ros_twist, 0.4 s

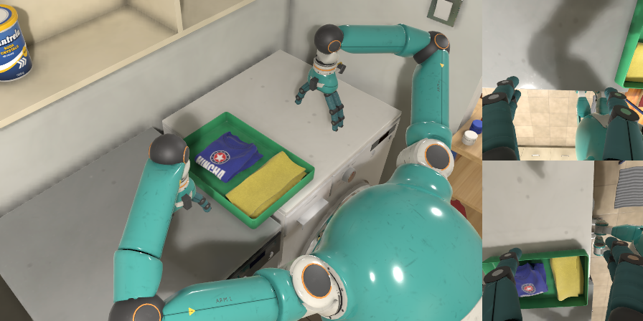R 422 -236 162, 1 0 -100, -100 4 -1, 126, tips 0 -74 146, 12 73 147, -12 73 147. L 392 291 166, 1 0 -100, -1 -100 0, 126, tips 0 75 145, 12 -74 147, -12 -74 146. Base. Camera -133 617 1003, 49 -49 -72, -71 -71 -1

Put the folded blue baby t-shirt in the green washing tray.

right_twist: {linear: {x: -0.047, y: -0.029, z: -0.001}, angular: {x: 0.00, y: 0.00, z: 0.00}}
right_gripper: {position: 0.126}
right_thumb: {thumb_x: 0.000, thumb_y: 0.000, thumb_z: 0.000}
right_index: {index_x: 0.000, index_y: 0.000, index_z: 0.000}
right_middle: {middle_x: 0.000, middle_y: 0.000, middle_z: 0.000}
left_twist: {linear: {x: 0.000, y: 0.000, z: 0.000}, angular: {x: 0.00, y: 0.00, z: 0.00}}
left_gripper: {position: 0.126}
left_thumb: {thumb_x: 0.000, thumb_y: 0.000, thumb_z: 0.000}
left_index: {index_x: 0.000, index_y: 0.000, index_z: 0.000}
left_middle: {middle_x: 0.000, middle_y: 0.000, middle_z: 0.000}
cmd_vel: {linear: {x: 0.000, y: 0.000}, angular: {z: 0.000}}
